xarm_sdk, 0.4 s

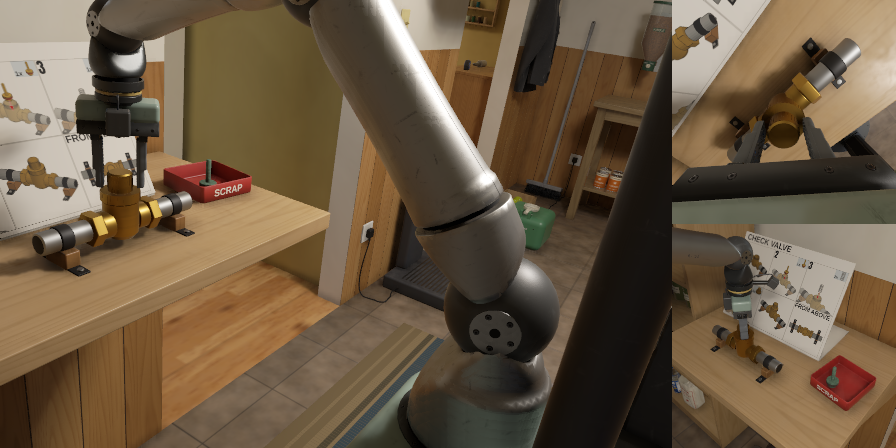R 627 20 988, 0 0 -100, -64 -77 0, 46. Camera -68 549 1297, 47 -80 -38, -83 -54 12
arm.set_servo_cartesian([627.0, 19.7, 988.5, -179.9, -0.2, -39.5])
arm.set_gripper_position(356)

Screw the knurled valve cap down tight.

arm.set_servo_cartesian([626.9, 19.8, 988.6, -180.0, 0.0, 11.7])
